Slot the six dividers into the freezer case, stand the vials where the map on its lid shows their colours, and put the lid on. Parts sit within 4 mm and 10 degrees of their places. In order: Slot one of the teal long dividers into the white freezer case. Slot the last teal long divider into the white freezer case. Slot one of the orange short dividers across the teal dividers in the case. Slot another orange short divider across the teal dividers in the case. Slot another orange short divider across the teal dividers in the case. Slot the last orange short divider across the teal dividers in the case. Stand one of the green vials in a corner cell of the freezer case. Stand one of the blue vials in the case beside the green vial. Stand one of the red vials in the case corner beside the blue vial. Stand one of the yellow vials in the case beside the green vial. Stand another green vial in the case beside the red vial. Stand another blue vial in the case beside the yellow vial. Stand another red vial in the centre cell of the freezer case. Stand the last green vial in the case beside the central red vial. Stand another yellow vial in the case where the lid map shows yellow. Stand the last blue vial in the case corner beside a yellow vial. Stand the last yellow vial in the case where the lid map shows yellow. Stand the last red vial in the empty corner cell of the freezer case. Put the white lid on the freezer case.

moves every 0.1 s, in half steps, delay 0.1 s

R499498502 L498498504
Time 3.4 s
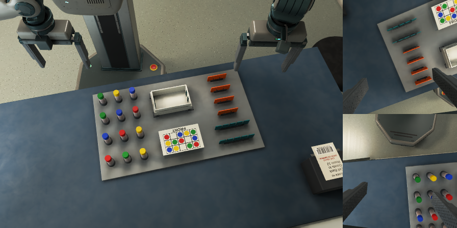C566 R422689378500600500600500498128e338635373 L569682370500600500400500502128e585643449

B497504502
B489514507
R500498504 B479526513
L507498508 B471536518
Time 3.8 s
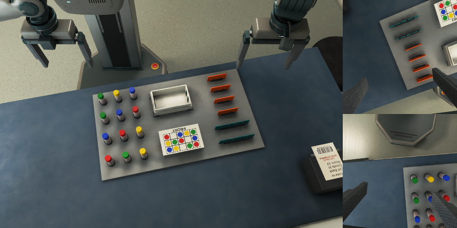C566 R426689379500600501600500499128e342635374 L573682374500600501400500501128e588643452

B466542521
B466542521
B471536518
L490496498 B479525513
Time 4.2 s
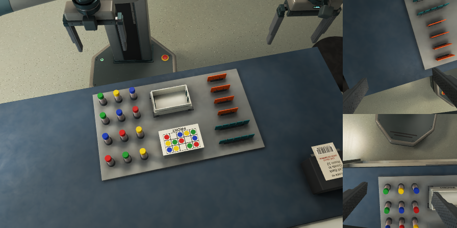C566 R452689395499600500600501505128e365635383 L599682399499600500400499495128e606643475

B489513507
hold
hold
hold
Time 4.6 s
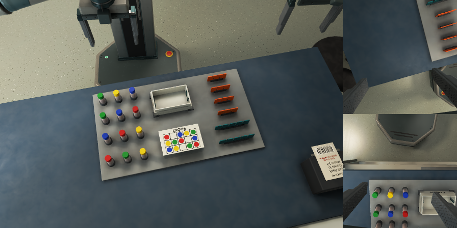C566 R457689399500600500600500507128e374635388 L604682405500600500400500493128e614642485

hold
hold
hold
hold
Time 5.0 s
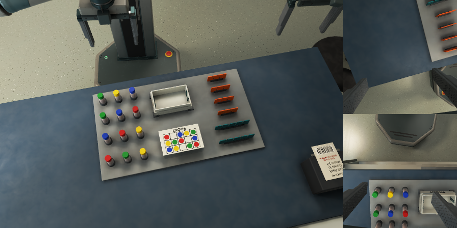C566 R458689399500600500600500507128e375635387 L605682406500600500400500493128e613643485

hold
hold
hold
hold
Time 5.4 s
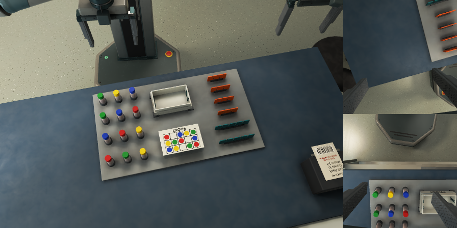C566 R457689399500600500600500507128e375635387 L604682405500600500400500493128e614643485

R464498496500500500460 L483512485496512503460e501508489
R428498488500500500460 L466528464490526506460e502520477
R390498479500500500460 L450542447487538509460e502526472
R372500475500500500460 L442548440486544511460
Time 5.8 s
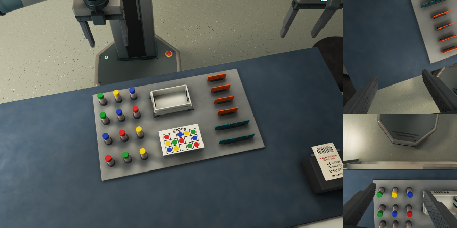C566 R452689398500600500600500507088e371635388 L602685402498600498400498501088e614644484

R363498475500500500460 L441550437484544510460
R365498476500500500472e374524542 L441552437483546512465
R379498480e385502552 L441552437483546512500e498512468
R398498483e405492550 L441552437483546512500e496514463
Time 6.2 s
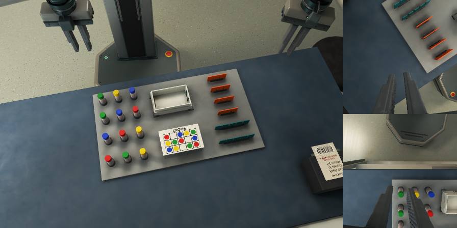C566 R431689393500600500600499507029e350640393 L593693392490599491404493526017e614647480

R432498490e441490536 L441552437483546512500
L441552437483546512500
L441552437483546512500
L441552437483546512500
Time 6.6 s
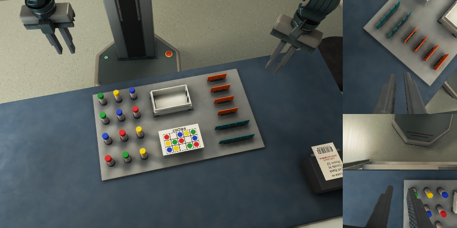C566 R420689391500600500600500507029e338639399 L584702381481597487414490550017e613648474

L440552436483546512500
L440552436483546512500
L440552436483544512500
L441552437483544512500
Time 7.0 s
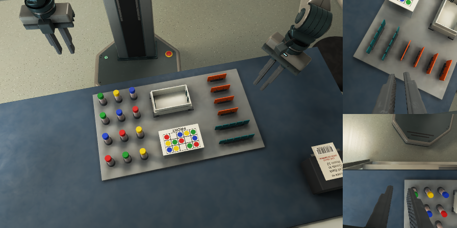C566 R420689391500600500600500507029e338638400 L575711371471595485431490571017e611649466

L441552437483544512500
L441552437483546512500e472516425
L441552437483546512500e468518423
L444556440483546512500e465524419
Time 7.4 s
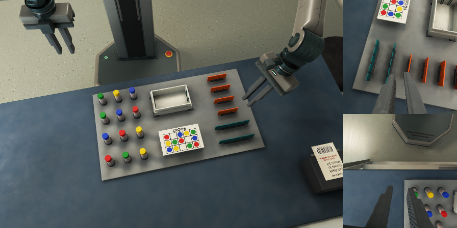C566 R420689391500600500600500507029e338638400 L566719360461591486451493587017e608651455

L451562448484544510500
L460566459484540510500
L473558474488530507500
L485544489
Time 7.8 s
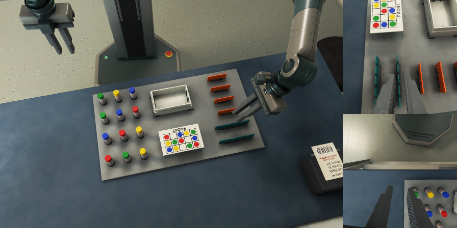C566 R420689391500600500600500507029e338638400 L559730352453587489474498597017e603656444

L493524497
hold
hold
R497500501
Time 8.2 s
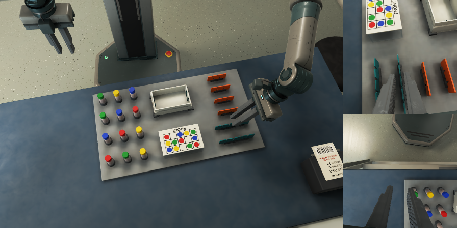C566 R420689391500600500600500507029e338638400 L558734351451587489479500598017e602660441

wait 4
R496498505 L496494503
L496494505
hold
hold
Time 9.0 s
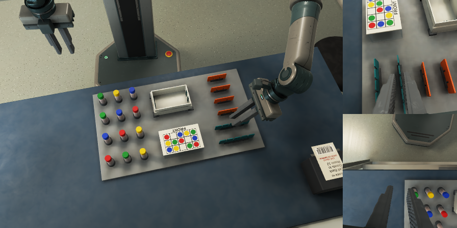C566 R420689391500600500600500507029e337638400 L557734351451587489479500598017e602660441

L499496502
R499498502
hold
L499506502
L499520502
L499532502
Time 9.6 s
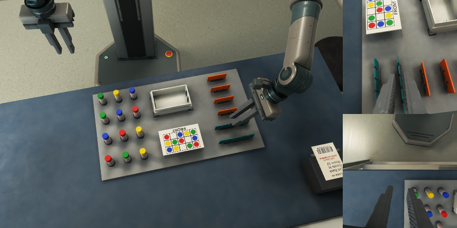C566 R420689391500600500600500507029e338638400 L557734351451587489479500598017e602660441

L499536502
L499528502
L499516502
Le493498488
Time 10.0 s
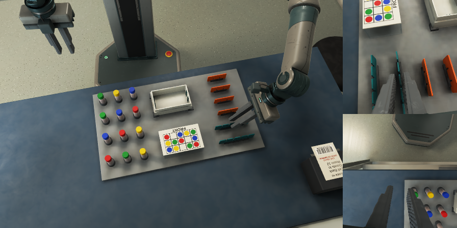C566 R420689391500600500600500507029e338638400 L558740351451587489479500598017e602662441

hold
hold
hold
L499498502500500500483
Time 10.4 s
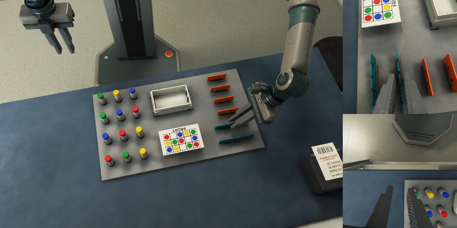C566 R420689391500600500600500507029e338638400 L558740351451587489479500598017e602662441

hold
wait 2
L496492503
L496462503
L490426506e499470502
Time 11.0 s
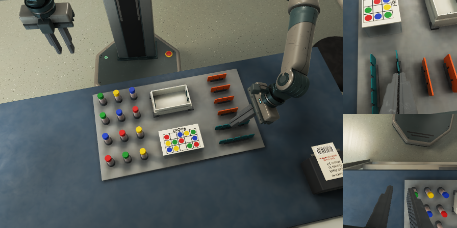C566 R420689391500600500600500507029e338638400 L558740351451587490479500598001e602662440

L467402518e502458510
L439400531e503450517
R496498503 L409426548
L388456560
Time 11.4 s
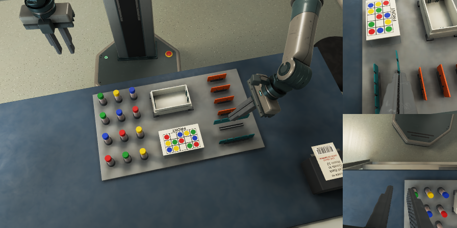C566 R420689391500600500600500507029e338638400 L554728352451587489479500598001e603656443

L375478567
L370488569e497482501
L367490570e491478491
L367492570502502501500e486478482
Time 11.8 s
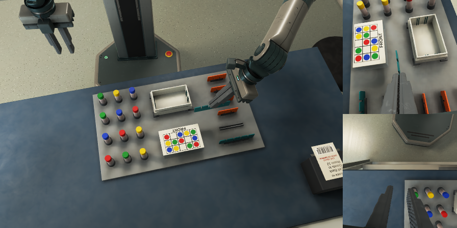C566 R420689391500600500600500507029e338638400 L536723362452587489479500598001e604653446

L366494572e481476475
L370498569e477476469
L381514563e473482463
L401528555e474490461
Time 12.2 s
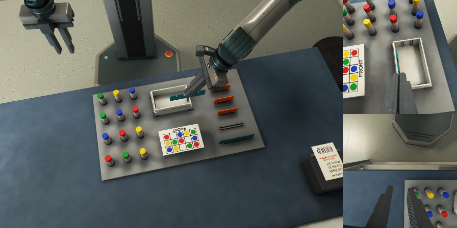C566 R420689391500600500600500507029e338638400 L514722372452587490479500598001e601648443

L434536537e481500469
L466532521
L487522509
hold
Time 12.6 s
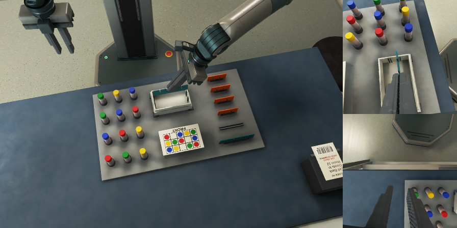C566 R420689391500600500600500507029e338638400 L502727379451587490479500598001e598647438

hold
hold
hold
L501502503
L502508501497498501500
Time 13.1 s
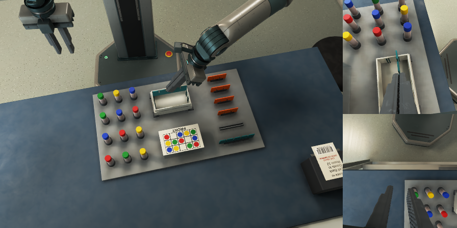C566 R420689391500600500600500507029e337638400 L501729379451587490479499598001e598648438

L501528503
L501548503
L501556503
L499550502
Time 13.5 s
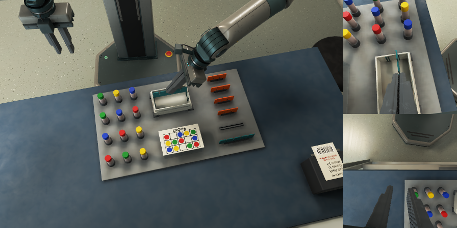C566 R420689391500600500600500507029e337638400 L502732379451586489479500598001e598650438

L499532502
L499516502
hold
hold
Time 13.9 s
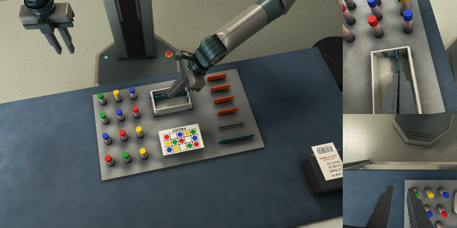C566 R420689391500600500600500507029e337638400 L502739379451586489479500598001e598653437

hold
L499498502498500499516
hold
hold
L499498502500500500500
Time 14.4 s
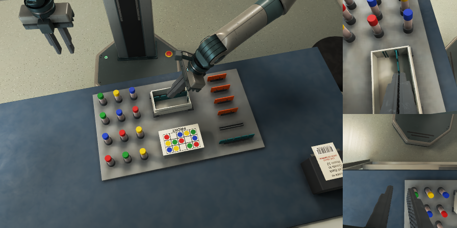C566 R420689391500600500600500507029e337638400 L502739379451586489479501598001e598653437

hold
hold
L499492502e495492496
L500464500e496482500
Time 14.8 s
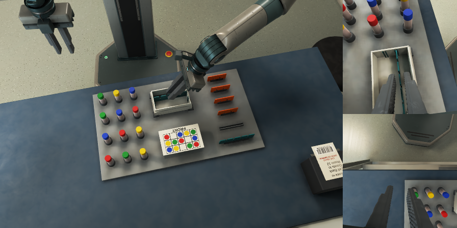C566 R420689391500600500600500507029e337638400 L502739379451586489479501598017e598653437

L506432496e501470512
L529418481e508474521
L556420460
L581446441
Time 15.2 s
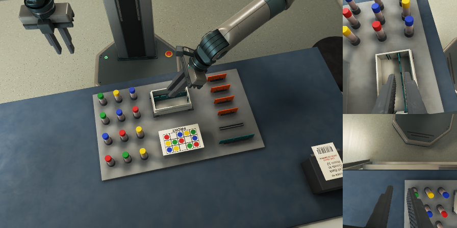C566 R420689391500600500600500507029e337638400 L503732378451586488479501598017e599649439

L598472429
L607494423503500499500e507522503
L612502422e501520494
L613504421e495518487
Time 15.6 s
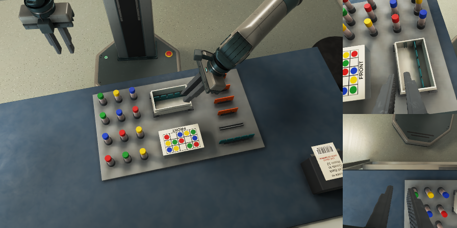C566 R420689391500600500600500507029e337638400 L518726368451586489479500598017e601651442

L613504421e492520480
L611504420e485520471
L611506420e480518464
L611506420e474520457
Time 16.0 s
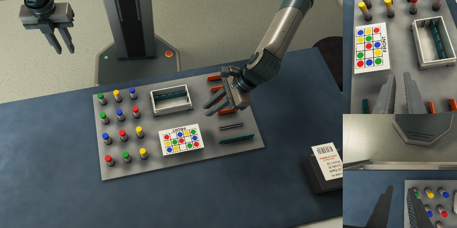C566 R420689391500600500600500507029e337638400 L536726355451587490479499598017e600654440

L610510422e467520449
L597524431
L580536443
L551540462
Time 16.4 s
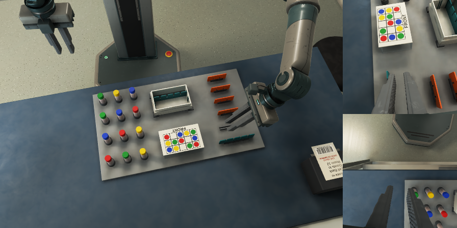C566 R420689391500600500600500507029e337638400 L554728342451586490479499598017e596657433

L526538482
L509544495
L502550501
L499540502
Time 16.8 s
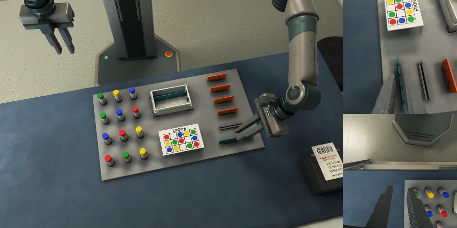C566 R420689391500600500600500507029e338638400 L560735337451587490479499598017e593662429

L497522501500500500500
L497506501
hold
hold
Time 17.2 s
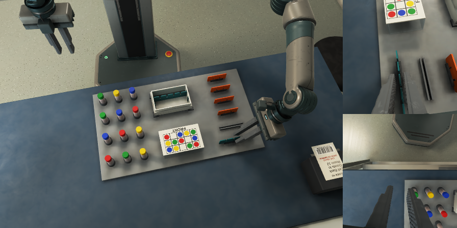C566 R420689391500600500600500507029e338638400 L561740337451587490479500598017e593665428

L499498502500500500483
hold
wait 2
L496490503
L496460505e496476498
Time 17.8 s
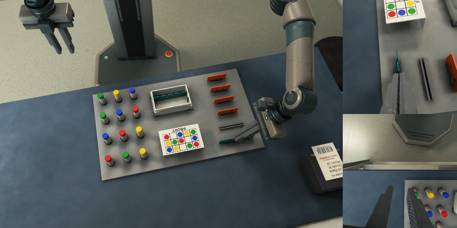C566 R420689391500600500600500507029e337638400 L561741337451587490479499598001e593665428

L488424507
L465402523
L436404543
L406432562
